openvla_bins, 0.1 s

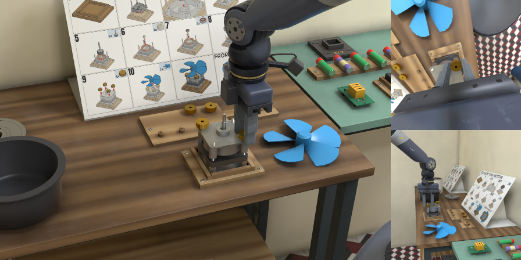R 92 5 1206, 0 83 56, 36 53 -77, 30. Base. Camera 772, 1 -83 -56

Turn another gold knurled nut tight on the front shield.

128 128 128 128 91 102 70 128 128 128
